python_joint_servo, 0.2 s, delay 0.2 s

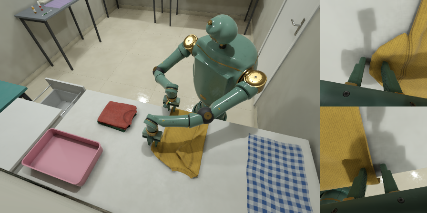R joints 57 24 -65 116 108 -139 -86, 392 -74 14, 0 1 -100, 60 -80 -1, 29. L joints 79 -3 -59 39 77 -107 -74, 654 72 18, 13 10 -99, -59 81 1, 32. Torso joints 263. Base. Camera 858 490 964, -34 -52 -78, -81 58 -3
right.servo_j([0.994, 0.414, -1.138, 2.029, 1.883, -2.418, -1.504])
right.gripper.move(0.029)
left.servo_j([1.374, -0.053, -1.037, 0.677, 1.346, -1.866, -1.299])
left.gripper.move(0.032)
torso.move(0.263)
base.move(0.000, 0.000, 0.000)

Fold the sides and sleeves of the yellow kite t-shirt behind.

right.servo_j([0.998, 0.404, -1.156, 2.030, 1.878, -2.421, -1.484])
right.gripper.move(0.021)
left.servo_j([1.359, -0.029, -1.036, 0.726, 1.354, -1.891, -1.267])
left.gripper.move(0.023)
